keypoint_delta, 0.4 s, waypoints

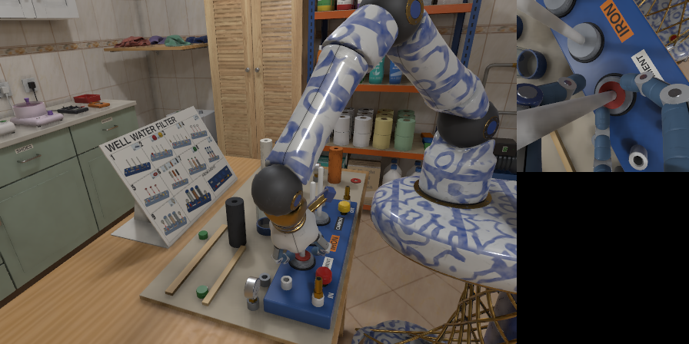R 72 422 554, 22 81 54, 11 53 -84, 42, tips 0 -29 146, 26 15 146, -24 13 145. Base. Camera 1308, -2 41 91, 100 4 0

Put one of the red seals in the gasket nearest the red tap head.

R499459500499498503500502495t500500500i500501500m498504503 B499501500
